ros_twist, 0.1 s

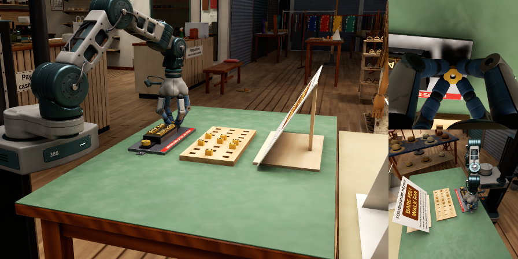R 286 433 38, 0 0 -100, 47 88 0, 21, tips 0 -21 157, 20 0 157, 0 20 157, -21 0 157. Base. Camera 1077 -753 400, -49 83 -27, 86 51 0

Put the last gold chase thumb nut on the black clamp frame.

twist: {linear: {x: -0.007, y: 0.003, z: 0.000}, angular: {x: -0.01, y: -0.04, z: -2.26}}
gripper: {position: 0.007}
thumb: {thumb_x: 0.000, thumb_y: 0.000, thumb_z: 0.000}
index: {index_x: 0.000, index_y: 0.000, index_z: 0.000}
middle: {middle_x: 0.000, middle_y: 0.000, middle_z: 0.000}
ring: {ring_x: 0.000, ring_y: 0.000, ring_z: 0.000}
cmd_vel: {linear: {x: 0.000, y: 0.000}, angular: {z: 0.00}}
